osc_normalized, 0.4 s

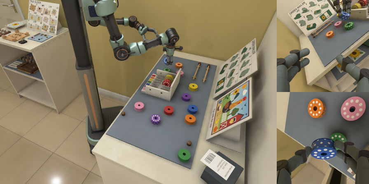R 484 -146 110, 13 37 -92, -15 -91 -39, 47, tips 0 -31 145, 12 31 146, -12 35 147. L 451 138 145, 60 -71 -37, -76 -36 -54, 55, tips 0 37 145, 12 -35 146, -12 -36 147. Base. Camera 42 -1211 782, 16 74 -66, 98 -21 0

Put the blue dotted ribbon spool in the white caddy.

[-0.064, -0.232, 0.074, -0.072, -0.559, 0.405, 0.48, 0.000, 0.000, 0.000, 0.000, 0.000, 0.000, 0.000, 0.000, 0.000, -0.001, -0.002, 0.001, 0.000, 0.000, 0.000, 0.13, 0.000, 0.000, 0.000, 0.000, 0.000, 0.000, 0.000, 0.000, 0.000, 0.000, 0.000, 0.000]
